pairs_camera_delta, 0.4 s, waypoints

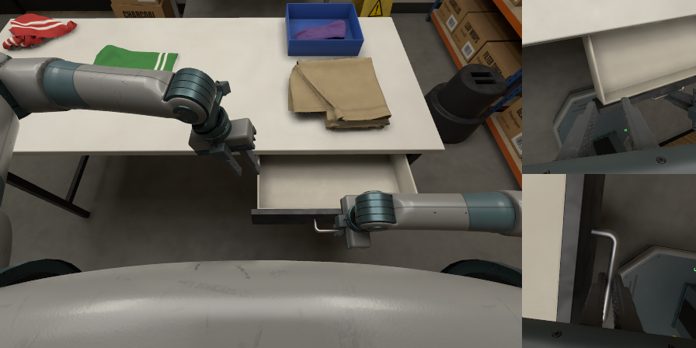R 238 174 752, 0 37 93, 1 93 -37, 12. L -35 -11 622, 31 45 84, 95 -8 -30, 39. Base. Head 0 63. Camera 1461, 0 -45 -89

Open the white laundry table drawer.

R: position x=-1 y=+15 z=-8 rotation rx=-1.4 ry=-0.2 rz=+0.7 grip=-3 | L: position x=+0 y=+0 z=+0 rotation rx=+0.0 ry=+0.1 rz=+0.0 | base forward=+0 left=+0 turn_left=+0.0
